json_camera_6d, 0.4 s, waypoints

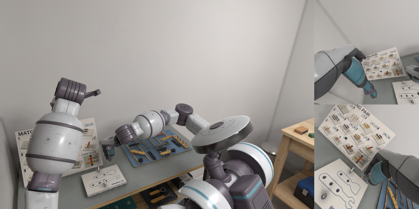R -276 305 1208, -10 88 47, -70 -40 60, 0, tips 22 49 153, 24 69 155, 9 56 78. L -381 70 895, -14 79 59, 70 51 -51, 119, tips 22 14 152, 30 -130 154, 6 -130 154. Base. Camera 884, 3 -92 -40
{"right": {"position": [-0.276, 0.305, 1.208], "rotation": [-0.710, 0.266, -0.652, -0.697, -0.396, 0.598], "gripper": 0.000, "thumb": [0.022, 0.049, 0.153], "index": [0.024, 0.069, 0.155], "middle": [0.009, 0.056, 0.078]}, "left": {"position": [-0.381, 0.070, 0.895], "rotation": [0.702, -0.342, 0.625, 0.697, 0.507, -0.507], "gripper": 0.119, "thumb": [0.022, 0.014, 0.152], "index": [0.030, -0.130, 0.154], "middle": [0.006, -0.130, 0.154]}, "base": [0.000, 0.000, 0.000]}

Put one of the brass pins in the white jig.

{"right": {"position": [-0.336, 0.348, 1.166], "rotation": [-0.716, 0.253, -0.650, -0.689, -0.405, 0.601], "gripper": 0.000, "thumb": [0.025, 0.063, 0.148], "index": [0.027, 0.055, 0.150], "middle": [0.009, 0.056, 0.078]}, "left": {"position": [-0.381, 0.070, 0.895], "rotation": [0.703, -0.342, 0.624, 0.697, 0.508, -0.506], "gripper": 0.119, "thumb": [0.022, 0.014, 0.152], "index": [0.030, -0.130, 0.154], "middle": [0.006, -0.130, 0.154]}, "base": [0.000, 0.000, 0.000]}
